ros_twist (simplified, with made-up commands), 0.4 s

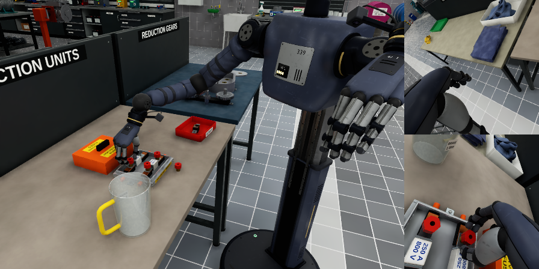R 567 -328 60, -1 -1 -100, 92 39 -1, 32, tips 15 23 124, 24 70 125, 7 70 125, -10 40 66, -22 39 59. L 438 370 447, 0 0 -100, -100 0 0, 96, tips 15 12 123, 21 -106 124, 4 -106 125, -13 -107 122, -28 -104 102. Base. Camera 864 549 659, -51 -71 -48, -82 58 2

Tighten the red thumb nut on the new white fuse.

right_twist: {linear: {x: 0.001, y: -0.002, z: -0.002}, angular: {x: 0.01, y: -0.01, z: 1.80}}
right_gripper: {position: 0.032}
right_thumb: {thumb_x: 0.000, thumb_y: 0.000, thumb_z: 0.000}
right_index: {index_x: 0.000, index_y: -0.003, index_z: 0.000}
right_middle: {middle_x: 0.000, middle_y: 0.000, middle_z: 0.000}
right_ring: {ring_x: 0.000, ring_y: 0.000, ring_z: 0.000}
right_little: {little_x: 0.000, little_y: 0.000, little_z: 0.000}
left_twist: {linear: {x: 0.000, y: 0.000, z: 0.000}, angular: {x: 0.00, y: 0.00, z: 0.00}}
left_gripper: {position: 0.096}
left_thumb: {thumb_x: 0.000, thumb_y: 0.000, thumb_z: 0.000}
left_index: {index_x: 0.000, index_y: 0.000, index_z: 0.000}
left_middle: {middle_x: 0.000, middle_y: 0.000, middle_z: 0.000}
left_ring: {ring_x: 0.000, ring_y: 0.000, ring_z: 0.000}
left_little: {little_x: 0.000, little_y: 0.000, little_z: 0.000}
cmd_vel: {linear: {x: 0.000, y: 0.000}, angular: {z: 0.000}}
